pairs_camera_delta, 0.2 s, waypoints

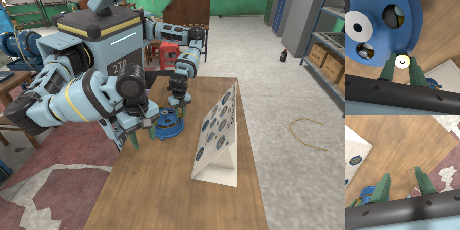R -89 80 605, 6 78 62, -78 43 -46, 50. L 43 -2 1069, 7 79 61, 92 -29 27, 27. Base. Camera 745, -6 -78 -62

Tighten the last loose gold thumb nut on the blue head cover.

R: position x=+0 y=+0 z=+0 | L: position x=+0 y=+0 z=+0 rotation rx=+1.6 ry=+12.0 rz=+8.8 grip=-27 | base forward=+0 left=+0 turn_left=+0.0
